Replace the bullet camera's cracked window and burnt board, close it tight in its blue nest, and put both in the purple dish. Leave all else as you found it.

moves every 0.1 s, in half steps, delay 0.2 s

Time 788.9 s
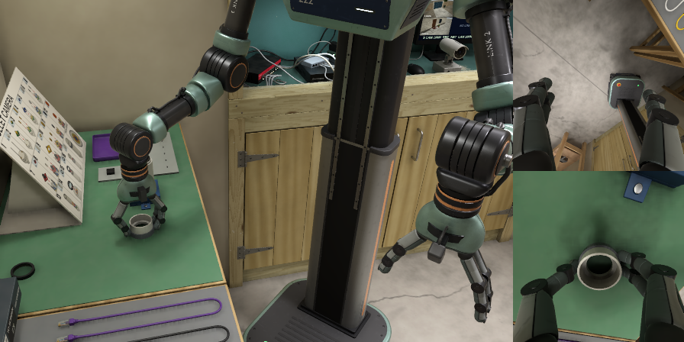C532 R435691492499600500584501554053t500464645i512535646m488535646e483613553 L569634387500600500418500558126t500575645i512426647m488426647e613601449

R500454502t500493500i500507500m500507500
R500452502i500505500m500505500
R500456502m500503500
R500462502
R500478502
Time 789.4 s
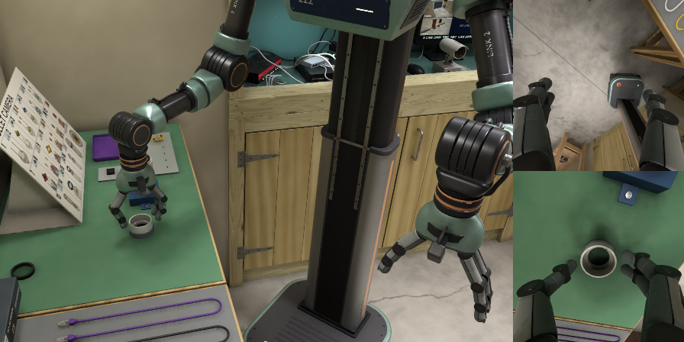C532 R435682492499600500585501553067t500458645i512541646m488542646e483613555 L569634387500600500418500558126t500575645i512426647m488426647e613601449

R502490502
hold
hold
hold
Rt500495502i500505501m500505501
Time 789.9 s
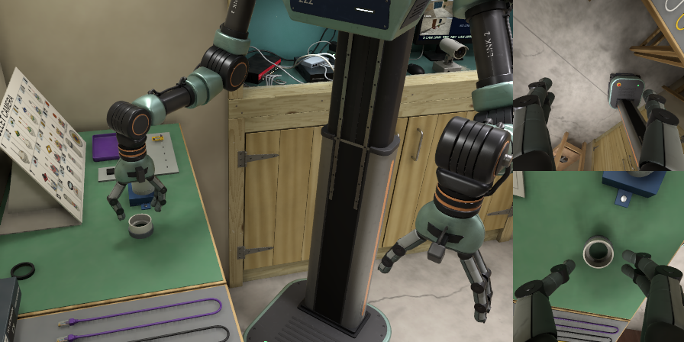C532 R435679492499600500585501553068t500457645i512542646m488542646e483613556 L569634387500600500418500558126t500575645i512426647m488426647e613601449

Rt500485503i500515502m500515502
Rt500476502i500525501m500525501
Rt500474499i500526499m500526499
Rt500483498i500519498m500519498
Rt500491498
hold
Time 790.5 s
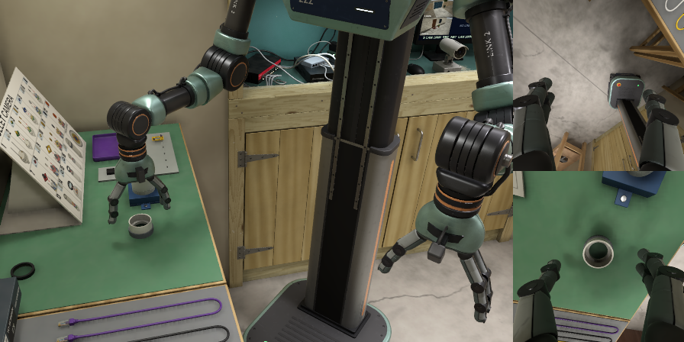C532 R435679492499600500585501553120t500430647i512568648m488568648e483613556 L569634387500600500418500558126t500575645i512426647m488426647e613601449

hold
R496482520t500504499i500496500m500495500
R494464542t500512500i500488500m500487500
R491448563500500498500i500488500
R490442575t500510500i500489500m500489500
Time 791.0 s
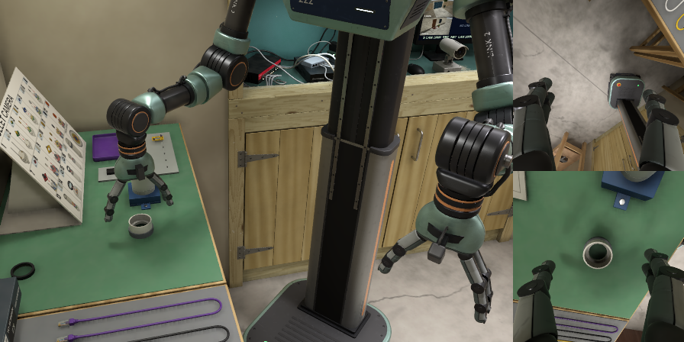C532 R435675495499600500585501553121t500430646i512569647m488569647e482613560 L569634387500600500418500558126t500575645i512426647m488426647e613601449

R487442587500500496500t500507500i500489500m500489500
R486450593t500506500i500489500m500488500
R486458595502500496500t500505500i500489500m500489500
R486466591t500506499i500489499m500488498
R488478577t500507499i500489494m500488493
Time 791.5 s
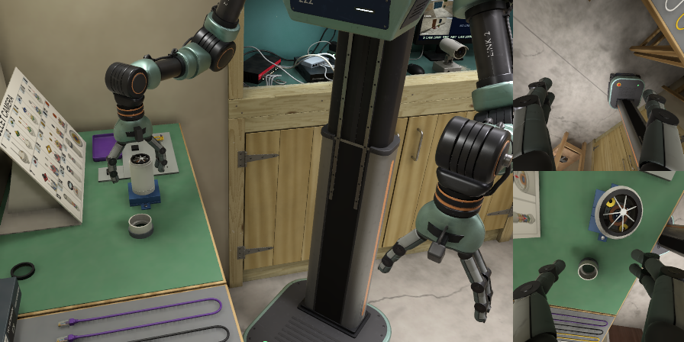C532 R431662517501600500585499553091t500443646i512551647m488551647e471606585 L569634388500600500418500558126t500575645i512426647m488426647e613601449

R492488559500500498500t500508500i500488490m500488489
R497494532t500509499i500489487m500495494
Rt500509495i500495493m500496493
Rt500509492i500497494m500497494
Rt500509489
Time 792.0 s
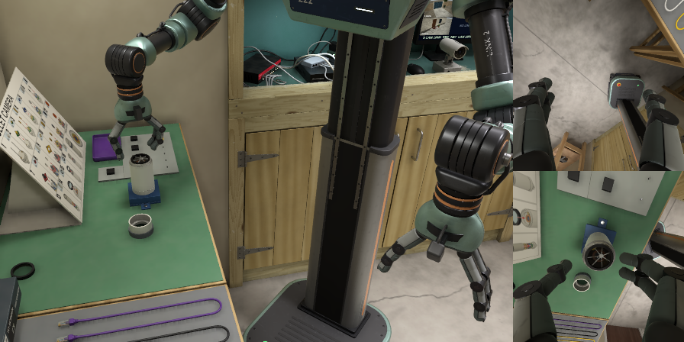C532 R429659529503600501585497553063t500455644i512534635m488536637e463594600 L569633388500600500418500558126t500575645i512426647m488426647e613601449

R502500502t500505493i500499498
Rt500503495
Rt500502497
Rt500502502i500497500m500497500
Rt500499501i500501500m500499500
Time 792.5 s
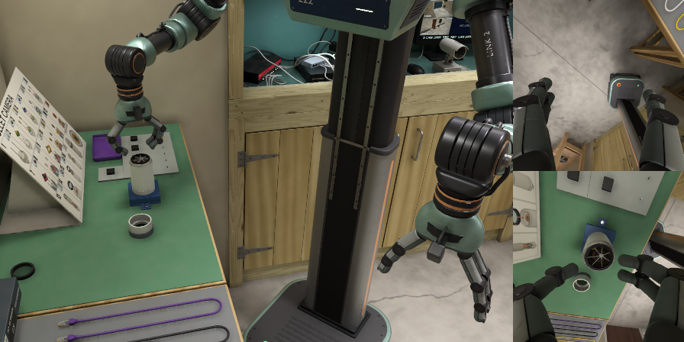C532 R430659529503600501585497553052t500464633i512533632m488533632e463594600 L569634388500600500418500558126t500575645i512426647m488426647e613601449

Rt500501499i500499500
Rt500501496i500501500m500501500
Rt500501497
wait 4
R502512502
R502528502
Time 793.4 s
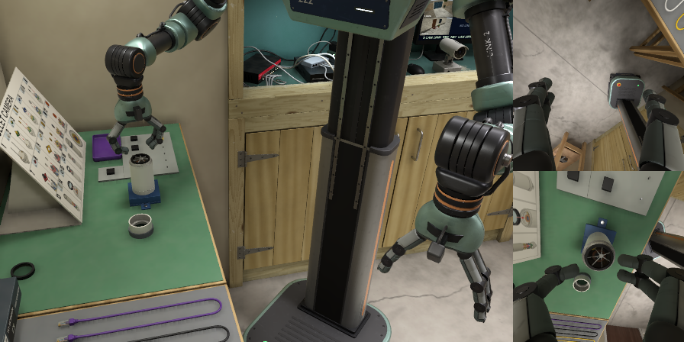C532 R430659529503600501585497553049t500466631i512533632m488533632e463594600 L569634388500600500418500558126t500575645i512426647m488426647e613601449

R502532500
R502528500502498500500
R504516502
R502504502500500500500
hold
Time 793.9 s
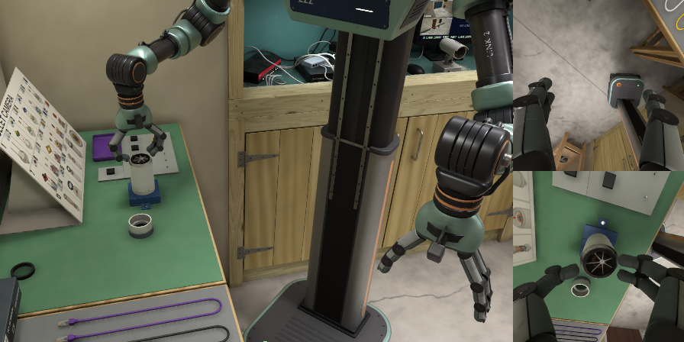C532 R430665529503600502585497553049t500466631i512533632m488533632e466598597 L569634388500600500418500558126t500575645i512426647m488426647e613601449

hold
Rt500504499i500496499m500496499
Rt500505499m500495499
Rt500504499i500496499
Ri500495499m500494499
